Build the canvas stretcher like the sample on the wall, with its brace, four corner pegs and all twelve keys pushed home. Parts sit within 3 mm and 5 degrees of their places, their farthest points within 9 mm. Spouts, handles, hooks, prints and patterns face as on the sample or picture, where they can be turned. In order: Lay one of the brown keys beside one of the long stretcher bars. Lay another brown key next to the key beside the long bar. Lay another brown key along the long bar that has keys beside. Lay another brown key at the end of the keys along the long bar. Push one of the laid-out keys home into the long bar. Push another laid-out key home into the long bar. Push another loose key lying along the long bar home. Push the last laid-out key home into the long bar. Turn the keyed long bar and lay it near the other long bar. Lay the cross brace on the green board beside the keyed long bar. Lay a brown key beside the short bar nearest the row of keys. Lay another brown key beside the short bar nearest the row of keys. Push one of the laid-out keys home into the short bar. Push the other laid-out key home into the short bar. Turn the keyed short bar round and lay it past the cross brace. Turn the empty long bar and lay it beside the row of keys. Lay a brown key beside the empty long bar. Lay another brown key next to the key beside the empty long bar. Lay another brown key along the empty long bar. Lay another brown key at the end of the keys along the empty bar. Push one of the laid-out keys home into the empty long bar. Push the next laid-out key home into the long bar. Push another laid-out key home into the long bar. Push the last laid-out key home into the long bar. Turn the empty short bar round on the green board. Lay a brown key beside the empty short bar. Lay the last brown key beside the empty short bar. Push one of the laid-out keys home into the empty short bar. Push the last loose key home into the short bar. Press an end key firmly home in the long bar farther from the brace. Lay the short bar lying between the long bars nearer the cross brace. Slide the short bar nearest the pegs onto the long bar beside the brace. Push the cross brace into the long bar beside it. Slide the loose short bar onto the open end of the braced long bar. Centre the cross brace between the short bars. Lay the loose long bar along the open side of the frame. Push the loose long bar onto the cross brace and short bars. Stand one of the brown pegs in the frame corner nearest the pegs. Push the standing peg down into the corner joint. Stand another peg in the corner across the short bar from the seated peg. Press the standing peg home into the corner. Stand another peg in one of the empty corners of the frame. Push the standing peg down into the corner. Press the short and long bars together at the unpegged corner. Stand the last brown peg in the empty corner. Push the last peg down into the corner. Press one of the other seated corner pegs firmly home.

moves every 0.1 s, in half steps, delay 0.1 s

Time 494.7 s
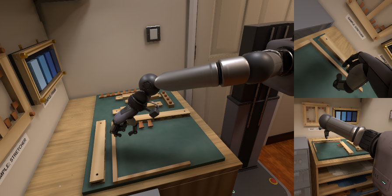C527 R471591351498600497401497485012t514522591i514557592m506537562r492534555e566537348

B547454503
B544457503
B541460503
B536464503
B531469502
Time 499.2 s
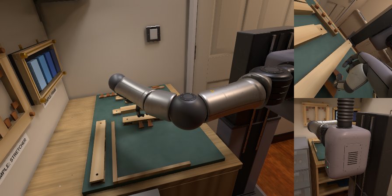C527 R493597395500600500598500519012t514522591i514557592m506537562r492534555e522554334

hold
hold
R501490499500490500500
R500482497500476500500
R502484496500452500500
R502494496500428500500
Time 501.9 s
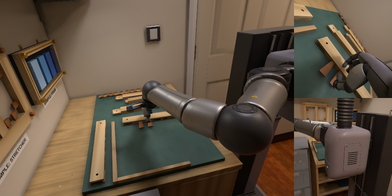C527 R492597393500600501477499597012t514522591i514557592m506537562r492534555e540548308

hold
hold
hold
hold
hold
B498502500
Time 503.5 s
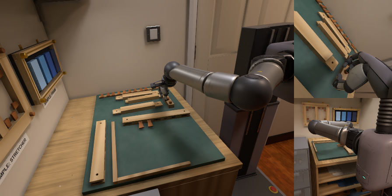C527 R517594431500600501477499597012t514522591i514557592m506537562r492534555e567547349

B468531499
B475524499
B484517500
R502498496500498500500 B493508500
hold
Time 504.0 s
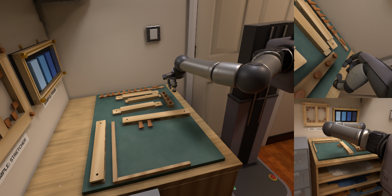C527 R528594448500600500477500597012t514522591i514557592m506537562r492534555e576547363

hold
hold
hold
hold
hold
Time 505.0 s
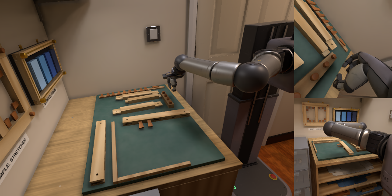C527 R526594451500600500476500597012t514522591i514557592m506537562r492534555e571547367

R434500609500494500500
R431498614500494500500
R432498616499494501500
R435500610500494503500
R447512591
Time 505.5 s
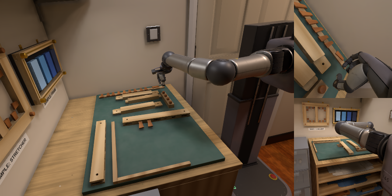C527 R513594471501600500472500596012t514522591i514557592m506537562r492534555e559548384

R461524567501496501500
R477534540
R489538518
R497528506
hold
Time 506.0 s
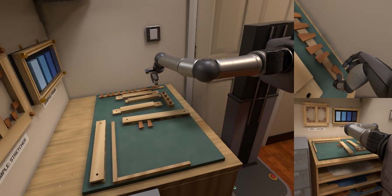C527 R505599484500600500470500595012t514522591i514557592m506537562r492534555e554551399

hold
hold
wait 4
R502498496
hold
hold
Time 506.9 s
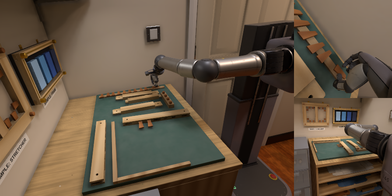C527 R505601484500600500470500595012t514522591i514557592m506537562r492534555e553552399

hold
hold
R504506507
R503514516
R503522516
R502522509
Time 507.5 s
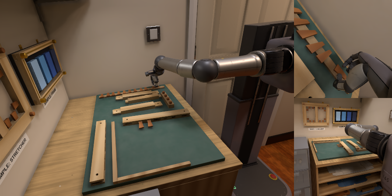C527 R505602486500600500470500595012t514522591i514557592m506537562r492534555e553552400

hold
R501506499
hold
Rt500504500i500496500
Rt501505500i501495500
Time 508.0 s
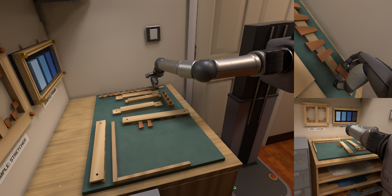C527 R505605486500600500470500595012t514522591i514557592m506537562r492534555e553552402

Ri501495500
Ri500495500
Rt500499499i500498499
Rt500500498i501498498m500500497r500500498
Rt500501498
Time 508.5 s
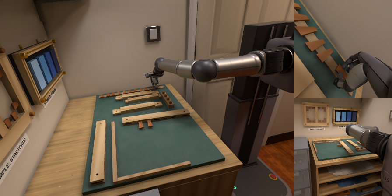C527 R505605486500600500470500595007t515525590i515552591m506537562r492534555e553552402

Rt500504499i500497499r500500498
Rt500503500m500500497r500500498
Rr500500498
Rm500500497r500500498
Rr500501498
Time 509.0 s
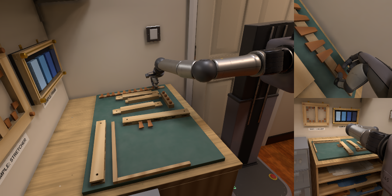C527 R505605486500600500470500595006t515525590i515551591m506537556r492534551e553552402

hold
R504486499
R504464499
R501444489500496500500
R500434470500488500500
R497444443500478500500
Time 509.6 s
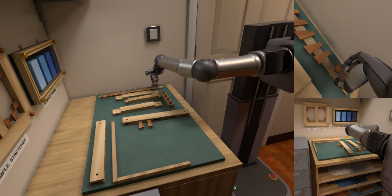C527 R504598485500600500468500595006t515526590i515551591m506537556r492535550e553552400

R494462413500466500500
R493482391500458500500
R492492381500452500500
R492496375500450500500
R492498375500450500500
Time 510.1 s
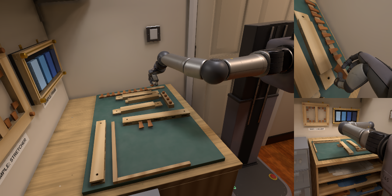C527 R503594465500600500443500582006t515526590i515551591m506537556r492535550e559548384

R492498375500450500500
R492498375500452500500
R491498376500452500500
R491498376500450500500
R491498376499450499500t500503498i500497499
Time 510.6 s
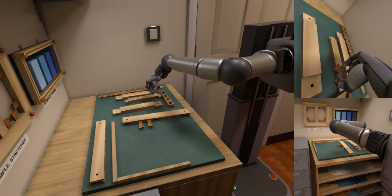C527 R500594439500600501418500557006t515526590i515551591m506537556r492535550e568544371

R492498375497450500500
R491498374499450501500
R491498376500450500500e540492464
R491498376500450500500e538494468
R491498376500450500500e532498473
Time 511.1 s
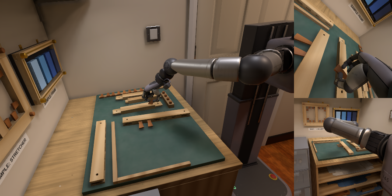C527 R498594414500600500403500526006t515526590i515551592m506537556r492535550e577541362

R491498376499450501500
R492498378500452500500
R494502392500456500500
R494506416500464500500
R497520443497474500500
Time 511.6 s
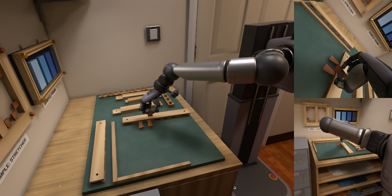C527 R496594392500600501400500496006t515526590i515551592m506537556r492535550e582540359

R498536464
R500546482
R500550492500498500500e494522500
R502540496
R503526500
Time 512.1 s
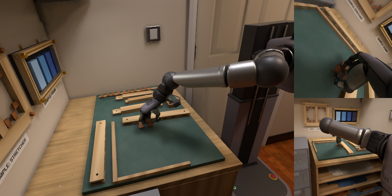C527 R495603386500600500401500487006t515526590i515551592m506537556r492535550e582542358

hold
hold
hold
hold
hold
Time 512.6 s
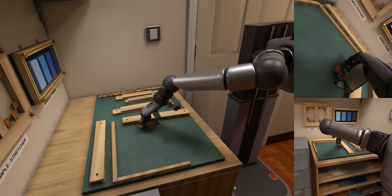C527 R496604386500600500401500487006t515526590i515551592m506537556r492535550e582543358

hold
R501498501
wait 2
R501498507494500503500t501503500
R501498513487498506500
R500498518484496509500
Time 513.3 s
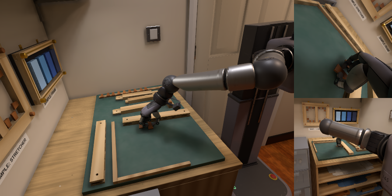C527 R495604387500600498401499487006t515526590i515551592m506537556r492535550e581542359

R500498518484496509500
R499498517
R501498516
R499498514
R501498513
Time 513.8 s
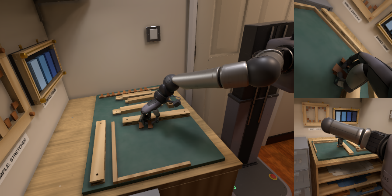C527 R495604390495599490401494485005t515526591i515551592m506537556r492535550e579541361

R501498510
hold
hold
hold
hold
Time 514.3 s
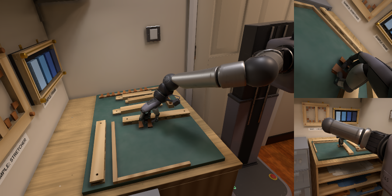C527 R495604391495599490401494485005t515526591i515551591m506537556r492535550e578541361

R503494494494500497500
R505486490490500495500
R515472489488500492500
R530460494488502492500
R561464502486502494500
R589478509486502494500
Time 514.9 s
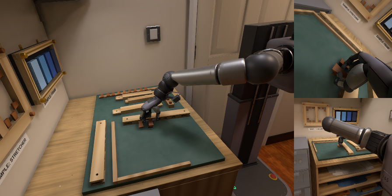C527 R498600390499599484401497486005t515526591i515551591m506537556r492535550e580538361

R594498512486500494500
R580510511489500494500
R552524507
R528530504
R514526501
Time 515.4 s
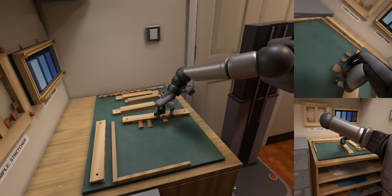C527 R513601391502597476401499487005t515526591i515551591m506537556r492535550e584534359

hold
hold
hold
hold
R500500506497500500500t499503499i501496499
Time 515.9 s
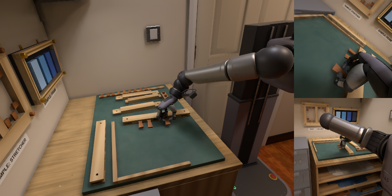C527 R514604391503597476401500487005t515526591i515551591m506537556r492535550e584535359

R499504511493500501500
R498504515
R499502517
R499498514
R501496513
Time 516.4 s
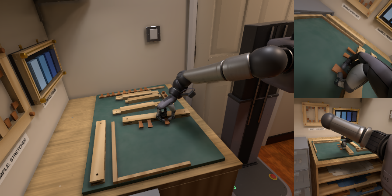C527 R513604394503596473401499487005t514526591i515550592m506537556r492535550e581535361

hold
R501498504
hold
hold
Ri500498499
Rt500501500i500499500
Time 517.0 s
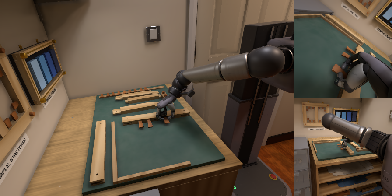C527 R513604395503596473401499487005t514526591i515550592m506537556r492535550e580535361

Rt500499500i500501500
Rt500497500i500502500
Rt500496500i500504500
Rt500494500i499508500m500500503r500499502
Rm500500504r500499504
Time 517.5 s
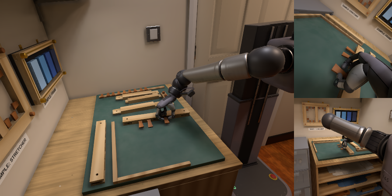C527 R513604395503596473401499487009t514523591i515553592m506537556r492535550e580535361

Rm500500505r500499504
Rr500500503
Rr500500502
Ri500500499
R501490501
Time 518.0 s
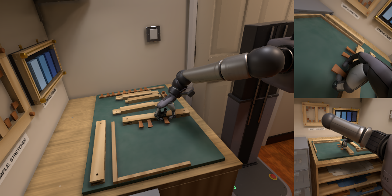C527 R513604395503596473401499487016t514520591i514559592m506536562r492534555e580535361

R501480501m500500501
R497464500e507496496
R492452497503500500500t500501499e510498493
R471454491513500502500t500503499i500498500m500500499r500500499e512506489
R451462485524500503500t500502500m499500500r500499500e511514488
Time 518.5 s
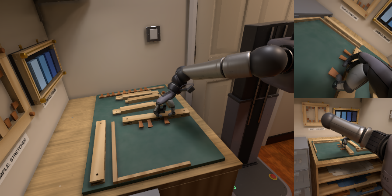C527 R512599395503596474401499487015t514520591i514559591m506536562r492534555e581535361

R430478479534500505500t500502500m500500499r500500499e502528490
R422490476538500503500t500499500i500500501m500500501r500500501
R432506478534500505500t500502499i500498499m500500499r500501500
R447518483525500504500t500500501i499500500m500500501r500500501
R468528491t500500501i500501500
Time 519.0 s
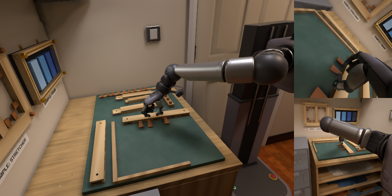C527 R497597391501600497401500487011t514522590i514556591m505536562r492534555e582540359

R483532496t500499500
R493524498
hold
hold
Ri500499500
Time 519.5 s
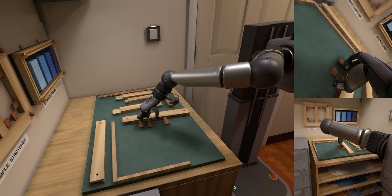C527 R495601391500600500401500487013t514522590i514558591m505536563r492534556e580542360

hold
hold
R503504500508498500500
R504508502517498501500
R504514499524496503500
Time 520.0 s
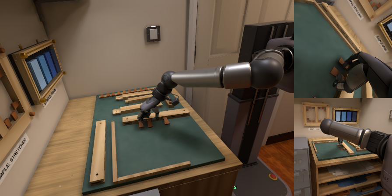C527 R495602391500600502401500486012t514522590i514557591m505536563r492534556e580543359

R504516499528496504500
R504518499521496502500
R504520502
hold
R501508501
